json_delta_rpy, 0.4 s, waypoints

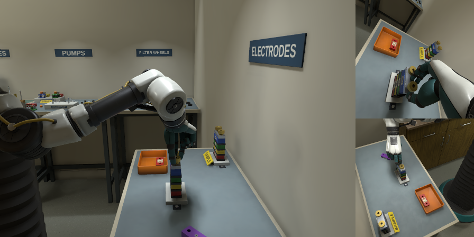R 518 -416 139, 1 0 -100, 73 69 1, 28, tips 15 25 125, 24 68 126, 6 68 126, -10 40 66, -21 39 59. Base. Camera 196 -998 432, 48 84 -26, 87 -49 0

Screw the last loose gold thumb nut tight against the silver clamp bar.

{"arm": {"position": {"x": 0.9, "y": -0.6, "z": -0.4}, "rotation": {"roll": 0.1, "pitch": 0.1, "yaw": -0.6}, "grip": 0.06, "thumb": {"thumb_x": 0.0, "thumb_y": 6.0, "thumb_z": 0.0}, "index": {"index_x": 0.0, "index_y": -6.0, "index_z": 0.0}, "middle": {"middle_x": 1.0, "middle_y": -6.0, "middle_z": 0.0}, "ring": {"ring_x": -0.1, "ring_y": -0.1, "ring_z": -0.3}, "little": {"little_x": 0.0, "little_y": 0.0, "little_z": 0.6}}, "base": {"forward": 0.0, "left": -0.1, "turn_left": 0.0}}
